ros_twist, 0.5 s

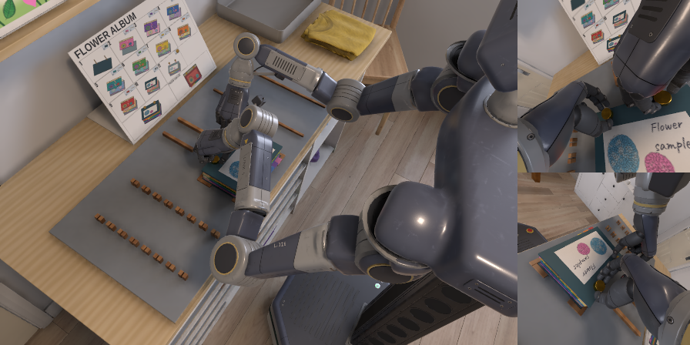R 539 -61 84, 0 1 -100, -28 96 1, 22, tips 15 28 125, 24 64 126, 7 66 125, -10 40 66, -21 39 60. L 537 49 83, 0 -1 -100, -97 -24 0, 24, tips 15 -28 124, 24 -67 125, 6 -66 125, -10 -40 66, -21 -39 59. Base. Camera 161 547 941, 24 -51 -83, -85 -53 7

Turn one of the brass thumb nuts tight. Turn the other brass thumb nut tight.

right_twist: {linear: {x: 0.001, y: 0.001, z: 0.001}, angular: {x: -0.01, y: 0.00, z: 0.27}}
right_gripper: {position: 0.003}
right_thumb: {thumb_x: 0.002, thumb_y: 0.018, thumb_z: -0.005}
right_index: {index_x: -0.002, index_y: -0.010, index_z: -0.004}
right_middle: {middle_x: 0.000, middle_y: -0.009, middle_z: -0.003}
right_ring: {ring_x: 0.000, ring_y: 0.000, ring_z: -0.003}
right_little: {little_x: -0.001, little_y: 0.000, little_z: -0.004}
left_twist: {linear: {x: -0.001, y: 0.001, z: 0.000}, angular: {x: 0.01, y: 0.00, z: 0.28}}
left_gripper: {position: 0.004}
left_thumb: {thumb_x: 0.002, thumb_y: -0.018, thumb_z: -0.004}
left_index: {index_x: -0.001, index_y: 0.007, index_z: -0.001}
left_middle: {middle_x: 0.000, middle_y: 0.008, middle_z: -0.003}
left_ring: {ring_x: 0.000, ring_y: 0.000, ring_z: -0.003}
left_little: {little_x: 0.001, little_y: 0.000, little_z: -0.003}
cmd_vel: {linear: {x: 0.000, y: 0.000}, angular: {z: 0.000}}
